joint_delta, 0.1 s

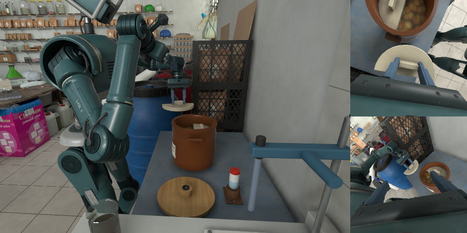R joints 40 41 3 139 -77 89 23, 322 -125 490, 25 85 -46, 84 -43 -33, 110. L joints 68 60 -71 123 -92 79 -22, 382 173 257, 3 -31 -95, -99 -12 1, 48. Torso joints 470. Base. Camera 394 -862 542, -3 94 -33, 100 3 -1

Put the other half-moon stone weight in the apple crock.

R499500501501501500500500 L531440510453554557357490 B500500500
